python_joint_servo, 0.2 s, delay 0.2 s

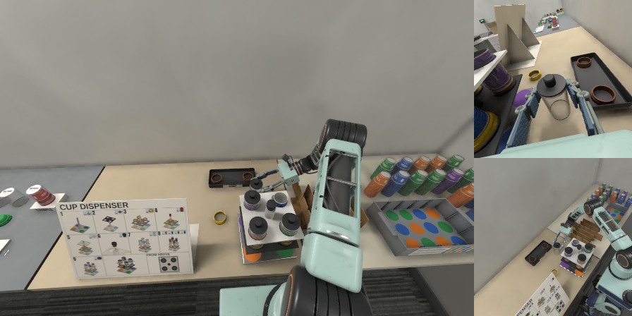R joints 25 71 -1 76 51 85 27, 519 5 96, -10 90 -43, 99 11 1, 58. Torso joints 413. Base. Camera 2 130 774, 72 -4 -69, -6 -100 0
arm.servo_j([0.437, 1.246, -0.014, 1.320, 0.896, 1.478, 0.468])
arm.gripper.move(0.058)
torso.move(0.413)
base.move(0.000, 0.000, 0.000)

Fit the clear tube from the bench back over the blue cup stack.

arm.servo_j([0.438, 1.209, -0.014, 1.346, 0.894, 1.484, 0.476])
arm.gripper.move(0.053)
